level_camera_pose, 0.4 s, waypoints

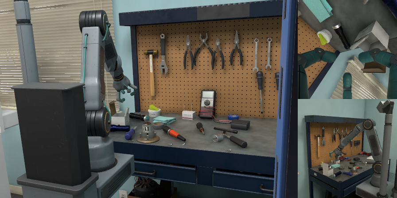R -139 313 1577, 19 80 58, -98 17 8, 46, tips 0 -31 133, 27 15 133, -27 16 133. Camera 498, -1 21 98, 100 5 0
R465578644519580558402517508046t500500500i500500500m500500500

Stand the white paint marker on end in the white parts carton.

R465577644519579558402518507046
